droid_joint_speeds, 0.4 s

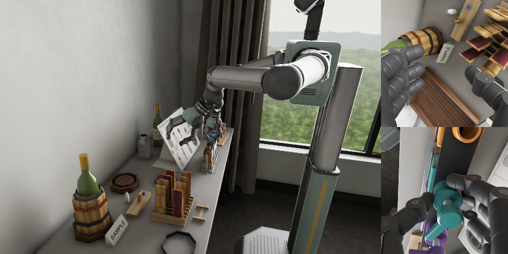R joints 69 26 -95 94 -76 -23 139, 481 -94 936, 6 1 -100, 95 30 6, 27, tips 0 -20 145, 23 11 144, 0 25 147, -23 11 144. L joints 85 72 -92 121 -66 -39 153, 565 381 1132, 59 18 -79, -73 -30 -61, 48, tips 0 34 145, 23 -32 147, 0 -32 147, -23 -32 147. Torso joints 916. Base. Camera 299 1258 1533, 21 -91 -36, -97 -24 3

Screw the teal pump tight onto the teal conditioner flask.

[-0.07, -0.05, 0.11, -0.06, -0.13, -0.06, 0.99, 0.76, 0.000, -0.019, 0.004, 0.000, 0.003, 0.001, 0.000, 0.036, 0.009, 0.000, 0.003, 0.002, 0.00, 0.00, 0.00, 0.01, -0.01, 0.00, 0.01, 0.62, 0.000, 0.000, 0.000, 0.000, 0.000, 0.000, 0.000, 0.000, 0.000, 0.000, 0.000, 0.000, 0.000, 0.000, 0.000, 0.000]
